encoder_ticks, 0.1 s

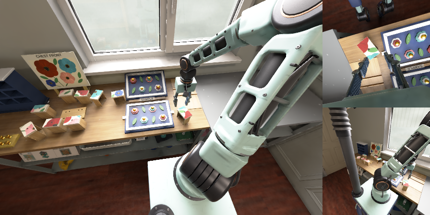R joints 51 31 50 123 -36 42 -157, 423 -58 168, 1 0 -100, -1 100 0, 57. Torso joints 374. Base. Head -8 54. Camera -8 125 740, 58 -8 -81, -14 -99 0
2627,2395,2623,3445,1640,2529,263,57,374,0,0,2048,1960,2663

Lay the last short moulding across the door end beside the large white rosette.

2771,2369,2701,3462,1659,2563,180,70,373,0,0,2048,1960,2663
